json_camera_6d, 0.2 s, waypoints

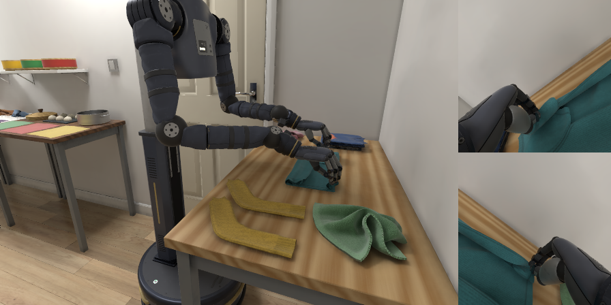R 317 80 787, 46 88 11, 80 -37 -47, 0, tips 14 49 121, 20 56 126, 4 55 126, -12 48 122, -28 50 109. L 377 -22 1016, 46 88 12, -81 36 47, 0, tips 17 -48 121, 16 -60 126, 4 -54 125, -12 -50 122, -28 -52 109. Base. Camera 1172, -2 -95 -32
{"right": {"position": [0.317, 0.080, 0.787], "rotation": [0.371, -0.305, 0.877, 0.805, -0.366, -0.468], "gripper": 0.000, "thumb": [0.014, 0.049, 0.121], "index": [0.020, 0.056, 0.126], "middle": [0.004, 0.055, 0.126], "ring": [-0.012, 0.048, 0.122], "little": [-0.028, 0.050, 0.109]}, "left": {"position": [0.377, -0.022, 1.016], "rotation": [-0.368, 0.313, -0.875, -0.807, 0.360, 0.469], "gripper": 0.000, "thumb": [0.017, -0.048, 0.121], "index": [0.016, -0.060, 0.126], "middle": [0.004, -0.054, 0.125], "ring": [-0.012, -0.050, 0.122], "little": [-0.028, -0.052, 0.109]}, "base": [0.000, 0.000, 0.000]}

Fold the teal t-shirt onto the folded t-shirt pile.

{"right": {"position": [0.315, 0.088, 0.791], "rotation": [0.370, -0.305, 0.877, 0.774, -0.422, -0.473], "gripper": 0.000, "thumb": [0.019, 0.071, 0.108], "index": [0.020, 0.036, 0.117], "middle": [0.005, 0.046, 0.121], "ring": [-0.012, 0.048, 0.122], "little": [-0.028, 0.051, 0.109]}, "left": {"position": [0.371, -0.001, 1.025], "rotation": [-0.369, 0.313, -0.875, -0.776, 0.414, 0.475], "gripper": 0.000, "thumb": [0.019, -0.069, 0.110], "index": [0.019, -0.038, 0.117], "middle": [0.005, -0.046, 0.121], "ring": [-0.012, -0.050, 0.122], "little": [-0.028, -0.052, 0.109]}, "base": [0.000, 0.000, 0.000]}
